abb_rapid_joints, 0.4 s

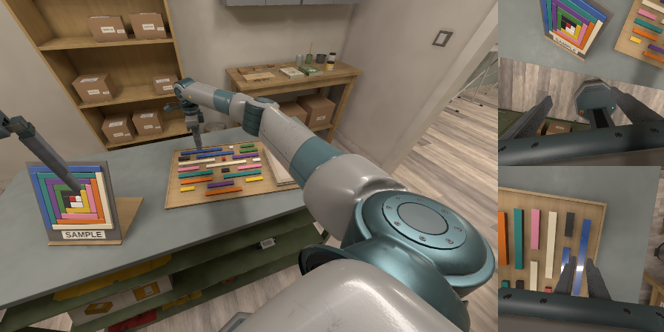R joints 81 25 -75 45 -104 92 -43, 801 -312 911, -1 0 -100, 88 -48 -1, 23. L joints 115 33 -87 113 -64 97 -98, 495 125 1183, 0 0 -100, 0 -100 0, 128. Torso joints 712. Base. Head -40 44. Camera 121 -52 1441, 55 -46 -70, -64 -77 0
T_ROB_R: MoveAbsJ [80.7,24.9,-75.0,45.0,-103.7,92.0,-42.7], vmax, fine, tool0;
T_ROB_R: g_MoveTo 22.7;
T_ROB_L: MoveAbsJ [114.8,33.4,-86.5,112.7,-64.3,97.4,-98.4], vmax, fine, tool0;
T_ROB_L: g_MoveTo 128.0;
Set_torso [712.1];
Set_base [0.0,0.0,0.0];
Set_head [-39.6,43.8];

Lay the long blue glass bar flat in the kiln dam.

T_ROB_R: MoveAbsJ [80.3,24.6,-75.1,44.6,-104.1,91.0,-42.8], vmax, fine, tool0;
T_ROB_L: MoveAbsJ [114.8,33.5,-86.5,112.7,-64.3,97.4,-98.4], vmax, fine, tool0;
